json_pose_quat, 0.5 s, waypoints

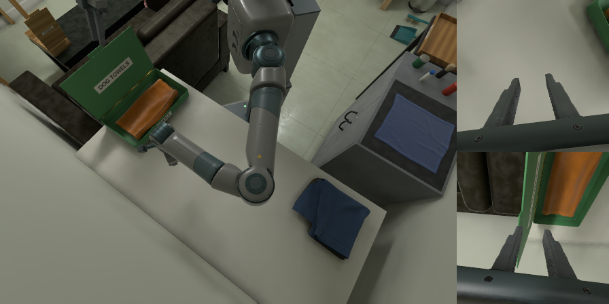R 682 -161 369, 28 34 -90, -64 77 10, 37. L 500 379 191, 9 -6 -99, 21 -97 8, 46. Base. Camera 366 726 1112, -11 -32 -94, -97 26 3
{"right": {"position": [0.682, -0.161, 0.369], "rotation": [0.193, -0.321, 0.920, 0.120], "gripper": 0.037}, "left": {"position": [0.500, 0.379, 0.191], "rotation": [0.035, 0.993, 0.109, 0.043], "gripper": 0.046}, "base": [0.000, 0.000, 0.000]}

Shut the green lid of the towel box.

{"right": {"position": [0.716, -0.179, 0.365], "rotation": [0.208, -0.319, 0.916, 0.130]}, "left": {"position": [0.478, 0.405, 0.188], "rotation": [0.032, 0.995, 0.085, 0.044]}}
